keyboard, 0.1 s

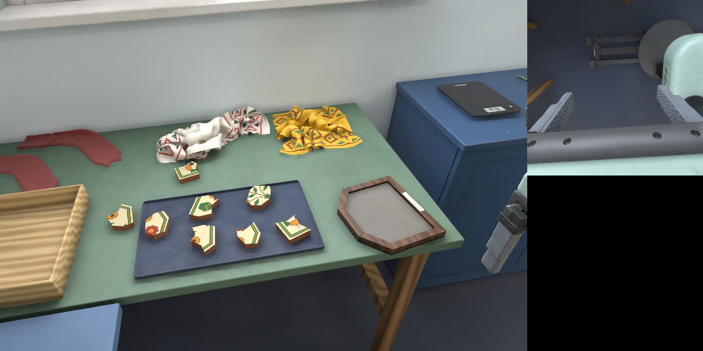R 325 365 284, 0 100 0, 98 0 20, 110. Base. Camera 650, -2 63 77, 100 3 0

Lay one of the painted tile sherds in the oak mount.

B 0 6 -0.2
